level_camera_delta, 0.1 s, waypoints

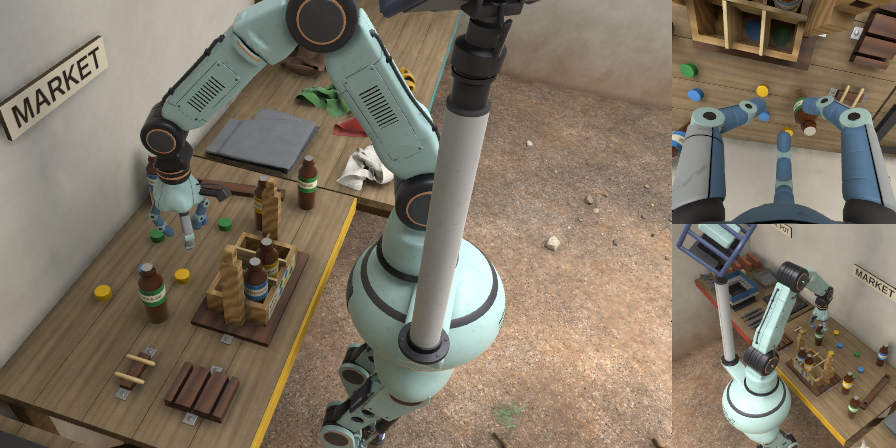R -243 813 799, 2 100 0, -58 1 -81, 46, tips 0 -31 146, 27 16 147, -27 15 146. Base. Camera 1041, 6 69 72, 100 -8 0

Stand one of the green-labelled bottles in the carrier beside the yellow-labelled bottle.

R472506490500500502500t500500500i500500500m500500500 B500500500
